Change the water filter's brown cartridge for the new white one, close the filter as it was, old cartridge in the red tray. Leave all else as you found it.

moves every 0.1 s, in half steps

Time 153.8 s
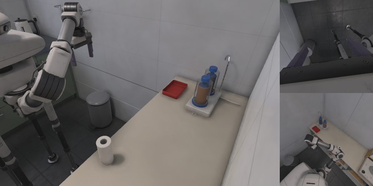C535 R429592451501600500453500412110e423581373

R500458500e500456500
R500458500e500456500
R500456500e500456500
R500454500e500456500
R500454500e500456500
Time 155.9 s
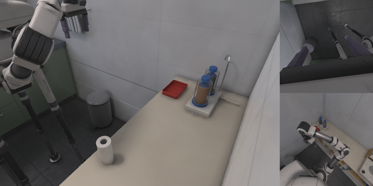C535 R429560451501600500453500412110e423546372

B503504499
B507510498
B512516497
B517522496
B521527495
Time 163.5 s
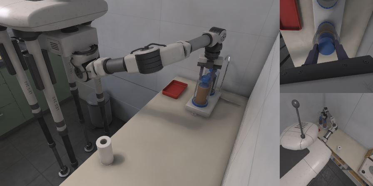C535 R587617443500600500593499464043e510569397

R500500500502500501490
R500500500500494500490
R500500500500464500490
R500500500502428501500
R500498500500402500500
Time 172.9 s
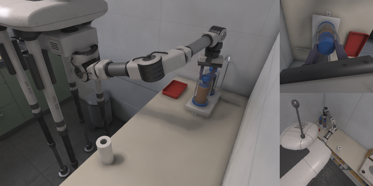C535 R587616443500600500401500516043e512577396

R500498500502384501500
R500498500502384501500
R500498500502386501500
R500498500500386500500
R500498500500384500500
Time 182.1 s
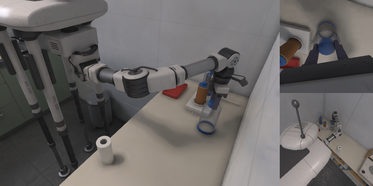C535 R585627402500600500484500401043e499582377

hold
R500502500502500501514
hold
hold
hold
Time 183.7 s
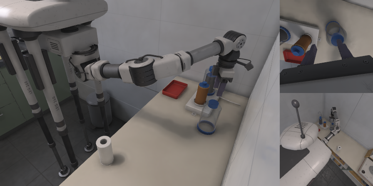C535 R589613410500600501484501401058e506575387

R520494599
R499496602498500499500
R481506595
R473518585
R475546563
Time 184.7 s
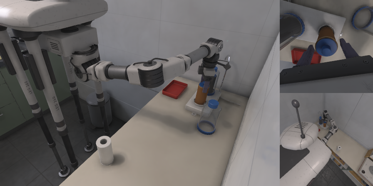C535 R587631443500600500484500401074e512583393

R500520500
hold
hold
R500500500500500500479
hold
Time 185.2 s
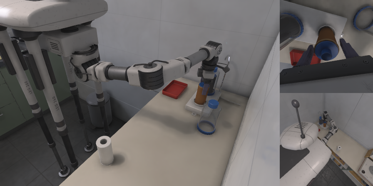C535 R587634443500600500484500401072e512584393

hold
hold
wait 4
R500488500
R500476500
R499458502
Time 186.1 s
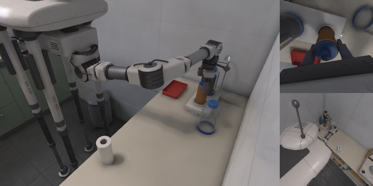C535 R587631443500600500484500401058e512583393

R495448509
R482456530
R468474552
R457494571
R450508581
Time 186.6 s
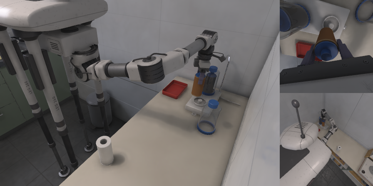C535 R581623453500600500484500401058e512578395

R446518586502500501500
R445524587
R445526587
R448526584
R453522578
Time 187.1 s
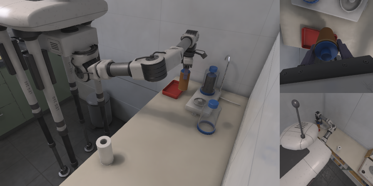C535 R566629475500600500484500401058e515579401

R458518567
R469514547
R482510530
R494504513
hold
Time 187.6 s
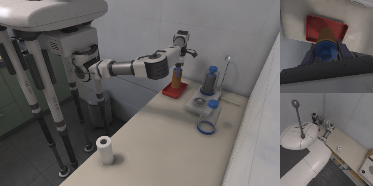C535 R560632486500600500484500401058e518580406

hold
R498510499
R498522499
R500534500
R500540500
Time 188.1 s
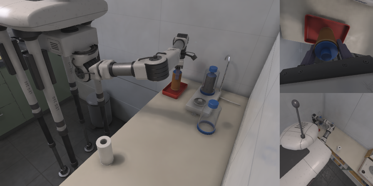C535 R559638486500600500484500401058e518582405

R500534500
R500524500
R500510500
hold
hold
R500502500500500500510
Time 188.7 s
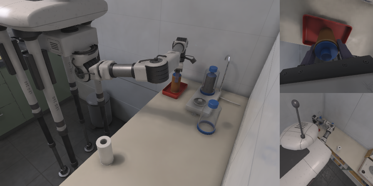C535 R559642486500600500484500401058e518584405

R500502500500500500509
hold
hold
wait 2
R500498500
R500490500
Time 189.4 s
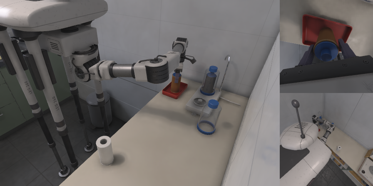C535 R559642486500600500484500401067e518585405

R502480501
R502464501
R502454501
R501458498
R503472500
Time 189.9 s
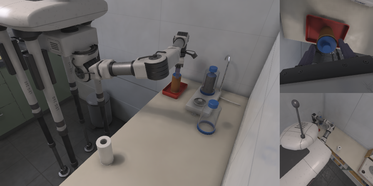C535 R560633486500600500484500401067e518580406

R500486500
hold
hold
R500500500500500500460
R500500500500500500460
R500500500500500500460
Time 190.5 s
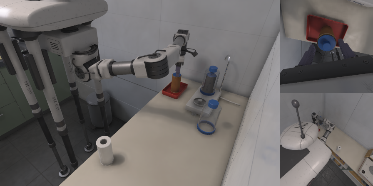C535 R560631486500600500484500401065e518579406

hold
R500500500500500500460
R500500500500500500460
R500500500500500500471
hold
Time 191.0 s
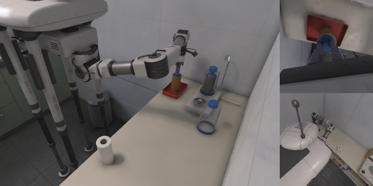C535 R560631486500600500484500401022e518579406

hold
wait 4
R500498500
R500496500
hold
R500496500
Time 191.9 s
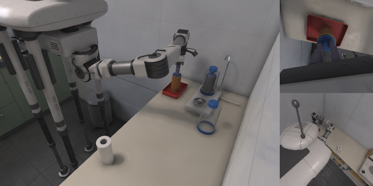C535 R560631486500600500484500401021e518579406

R500494500
hold
R500496500
R500496500
R502496501
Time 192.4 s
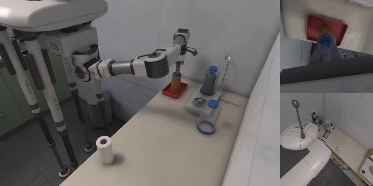C535 R560630486500600500484500401021e518579406

R502494501
R500494500
hold
R500496500
hold
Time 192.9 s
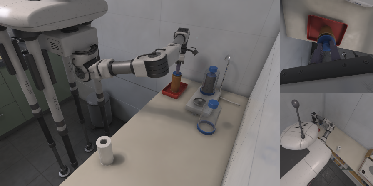C535 R560629486500600500484500401021e518578406

R500498500
hold
hold
R500488497
R495478493
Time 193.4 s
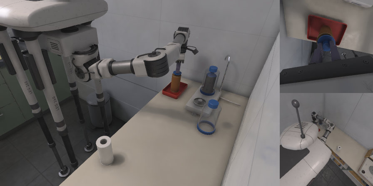C535 R560627486500600500484500401021e517578406

R481474473
R462478449499502502500
R445484426500506503500
R436492415502510501500
R431498408500512500500
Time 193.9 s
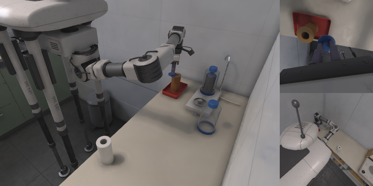C535 R548623470500600500479501402021e509575391

R430500407499512502500
R430500407500514503500
R430500407500514503500
R431500406500514500500e403502423
R431500406500514500500e396502431
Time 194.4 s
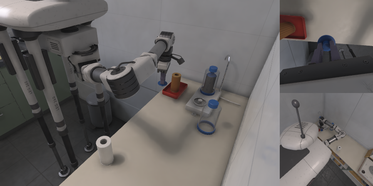C535 R530623445501600500467500405021e487576369

R430500407499514502500
R431500408500514503500
R433500407502514501500
R433500407500514500500
R433500407499516502500
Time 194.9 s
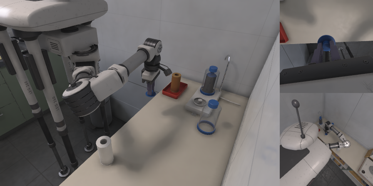C535 R513623420501600501456501410021e457580353

R433500407499516502500e364506482
R433502407499514502500e354494495
R433500407500514500500e356498507
R433500407500514500500e358490523
R433500407500514500500e367498530
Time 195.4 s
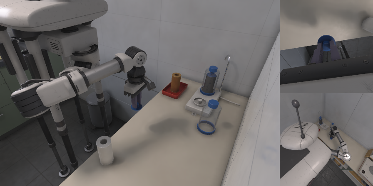C535 R495623395500600501444501417021e420581352

R433500407499514502500e380508534
R434500408499512502500e391496543
R437502414499508502500e405494545
R445500423498506499500e426506539
R459500443e449512528
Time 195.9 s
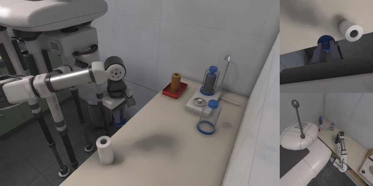C535 R480623372500600500437501422021e392582362

R475500462e469496521
R489500482499500502500e487484512
Re496490505
hold
hold
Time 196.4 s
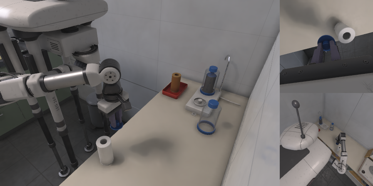C535 R477624369500600500437500422021e388581365

R492498493
R482494484
R467488468
R456486456e461488532
R454496452e459478538
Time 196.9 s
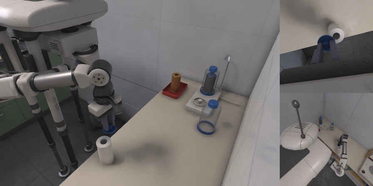C535 R470621362500600500437500422021e383581369

R459512459e465492531
R474532475e476516516
R488544487e488522505
R495538496
R500526500
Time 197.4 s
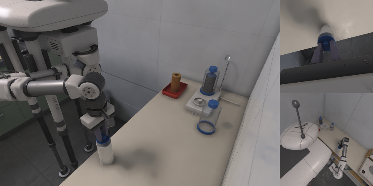C535 R465629357500600500437500422021e377583373

R502522501
R502520501
R500522500
R502524501
R502518501
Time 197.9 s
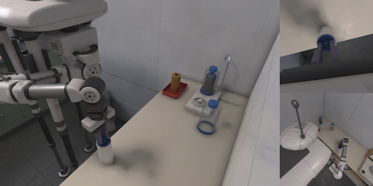C535 R465633356500600500437500422021e377585372

hold
hold
R502518501
R502520501
hold
R502522501
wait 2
R502512501
R502504501503500500540
R502502501503500500540
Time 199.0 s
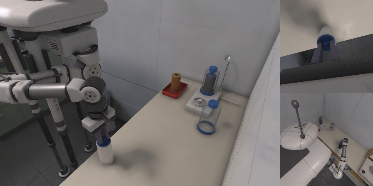C535 R465633356499600499437499422020e377585372

R502502501501500498540
R500502503501500498540
R500502500501500498540
R500500500500500500537
R500500500
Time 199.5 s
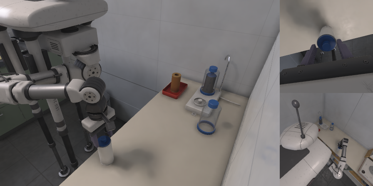C535 R465633357500600500437500422066e377586373

hold
hold
hold
R500508500
R500520500
R500534500
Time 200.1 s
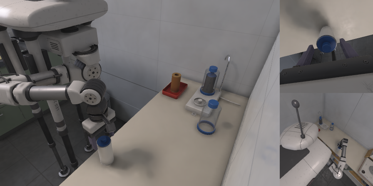C535 R465636357500600500437500422074e377586372

R502544501
R502540501
R500526500
R500512500
hold
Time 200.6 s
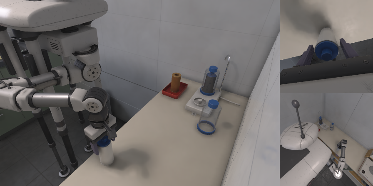C535 R465643357500600500437500422074e376590372

hold
R500500500500500500479
hold
hold
hold
hold
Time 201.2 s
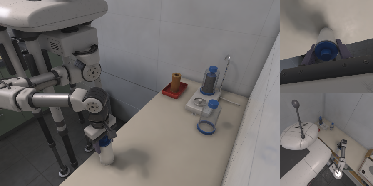C535 R465643357500600500437500422056e376590372

hold
R502488501
R507478504
R525470517
R548470534
R571472549
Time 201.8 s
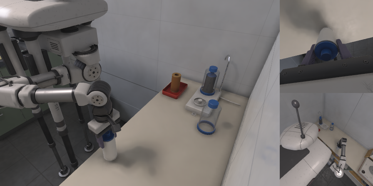C535 R471638360500600500437500422056e381587369

R585478558
R591482563
R592484564502500501500
R592484564
R592486562e611466467
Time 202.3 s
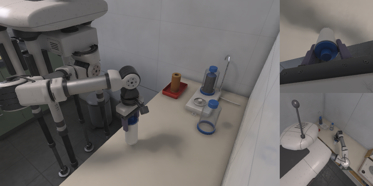C535 R494633377499600500437499422056e406579356

R592486562e612466475
R591484563
R592484564
R594486563
R594486563
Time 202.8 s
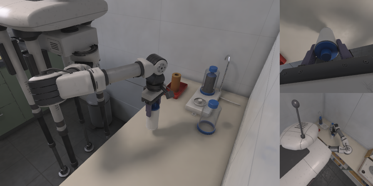C535 R518629394499600500437500422056e437571353

R592486562
R592486562
R592484562e614504525
R594484563e615518529
R594486563e610514538
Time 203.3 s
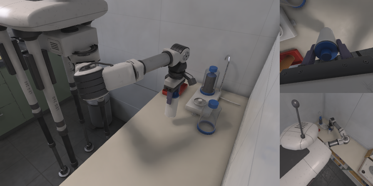C535 R542625411500600500437500422056e468571360

R594486563
R594484563
R594486563
R593486560498500499500
R595488561
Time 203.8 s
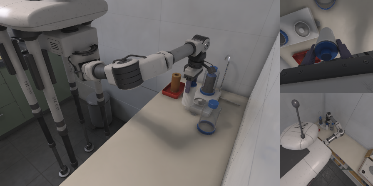C535 R566621429499600500437500422056e493571376

R593492560
R586506556
R574518549
R549526532
R525524514
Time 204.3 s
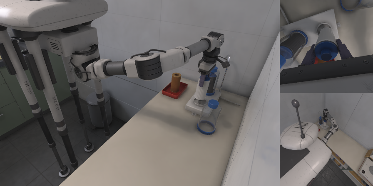C535 R586623443499600500437500422056e510574394

R507516501
hold
hold
hold
R498508499
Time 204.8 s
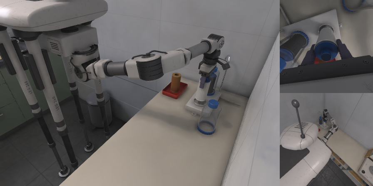C535 R587625443500600500437500422056e511575394

R498520499
R498530499
R500532500
R500530500
R500526500
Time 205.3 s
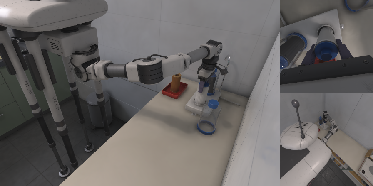C535 R587632443500600500437500422056e511578393

R500514500
hold
hold
R500504500500500500512
hold
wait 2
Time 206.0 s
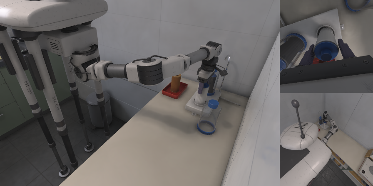C535 R587634443500600500437500422068e511579393

hold
hold
R500492500
R500482500
R500462500
R500438500
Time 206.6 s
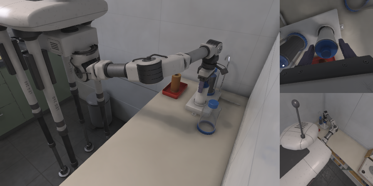C535 R587630443500600500437500422068e511578393

R502420494499496502500
R506412487499490502500
R513426469500482500500
R523450449500476500500
R525478426500472500500
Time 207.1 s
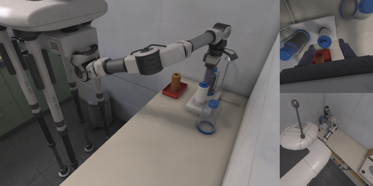C535 R589611437500600500446500416068e510570396

R521498409500470500500
R507510400500468500500
R490514399500466500500
R475514404498468499500
R466510414498472499500
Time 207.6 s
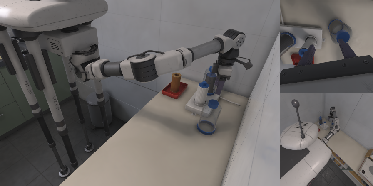C535 R590613412500600500473500404068e505573387

R469508436500480500500
R477506459500490500500
R487504478
hold
hold
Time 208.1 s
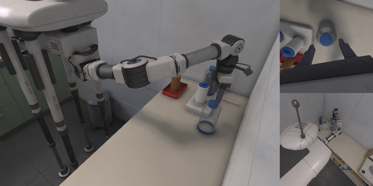C535 R585614402500600500482500402068e499574379

hold
R499512502500498500488
R499526502500496500500
R497544500502496501500
R497552500502496501500
